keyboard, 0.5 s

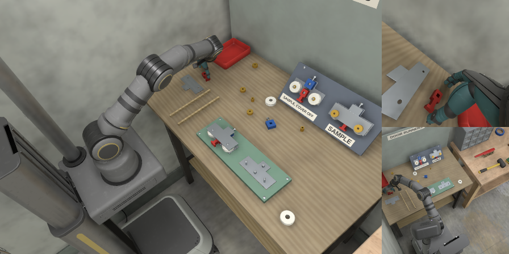R -87 848 993, -1 100 -1, -37 0 93, 72, tips 13 -3 105, 18 81 105, 4 82 105. Base. Camera 891, -13 77 62, 99 17 0

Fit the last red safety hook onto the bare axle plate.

> f1 s1
